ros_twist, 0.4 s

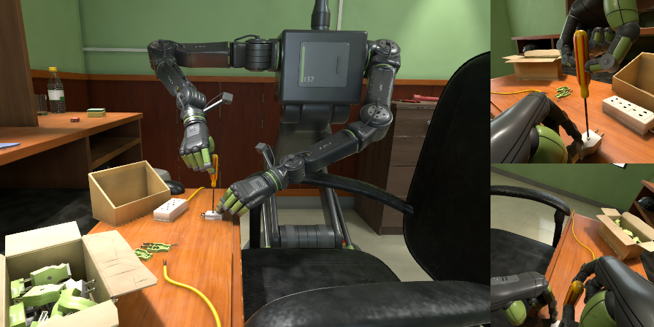R 404 -349 125, 6 35 -94, 99 -13 1, 5, tips 19 31 107, 20 57 108, 7 45 63, -10 43 56, -22 42 51. L 404 -330 28, -14 -67 -73, -80 51 -31, 0, tips 18 -38 120, 19 -49 124, 6 -45 63, -10 -43 56, -22 -42 51. Camera 1155 -299 342, -97 4 -24, 4 100 1

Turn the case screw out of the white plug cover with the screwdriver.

right_twist: {linear: {x: -0.002, y: 0.004, z: 0.000}, angular: {x: 0.01, y: 0.00, z: 0.71}}
right_gripper: {position: 0.000}
right_thumb: {thumb_x: 0.000, thumb_y: 0.000, thumb_z: 0.000}
right_index: {index_x: 0.000, index_y: 0.000, index_z: 0.000}
right_middle: {middle_x: 0.000, middle_y: 0.000, middle_z: 0.000}
right_ring: {ring_x: 0.000, ring_y: 0.000, ring_z: 0.000}
right_little: {little_x: 0.000, little_y: 0.000, little_z: 0.000}
left_twist: {linear: {x: 0.000, y: 0.000, z: 0.000}, angular: {x: 0.00, y: 0.00, z: 0.00}}
left_gripper: {position: 0.000}
left_thumb: {thumb_x: 0.000, thumb_y: 0.000, thumb_z: 0.000}
left_index: {index_x: 0.000, index_y: 0.000, index_z: 0.000}
left_middle: {middle_x: 0.000, middle_y: 0.000, middle_z: 0.000}
left_ring: {ring_x: 0.000, ring_y: 0.000, ring_z: 0.000}
left_little: {little_x: 0.000, little_y: 0.000, little_z: 0.000}
